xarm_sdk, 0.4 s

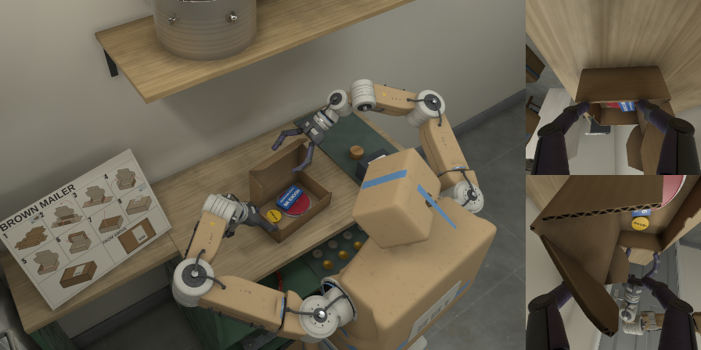R 490 -16 217, 14 76 -63, -98 3 -18, 84, tips 0 -51 146, 0 50 146. L 424 117 85, 3 -65 -76, 100 4 0, 70, tips 0 44 146, 0 -43 147. Base. Camera -240 665 1269, 51 -42 -75, -63 -78 0
right.set_servo_cartesian([489.7, -16.3, 217.5, -163.8, 48.9, -79.6])
right.set_gripper_position(567)
right.move_thumb(0.0, -50.8, 145.9)
right.move_index(0.0, 49.9, 146.4)
left.set_servo_cartesian([424.0, 117.1, 85.0, -179.7, 40.5, 92.8])
left.set_gripper_position(472)
left.move_thumb(0.0, 43.5, 146.0)
left.move_index(0.0, -43.1, 146.5)
base.move(0.0, 0.0, 0.0)

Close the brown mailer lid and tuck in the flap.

right.set_servo_cartesian([491.6, -23.0, 206.4, -180.0, 46.3, -91.7])
right.set_gripper_position(572)
right.move_thumb(0.0, -50.7, 146.0)
right.move_index(0.0, 50.3, 146.1)
left.set_servo_cartesian([424.5, 115.7, 76.4, -179.8, 40.1, 93.0])
left.set_gripper_position(482)
left.move_thumb(0.0, 45.8, 146.7)
left.move_index(0.0, -41.7, 148.0)
base.move(0.0, -0.2, 0.0)
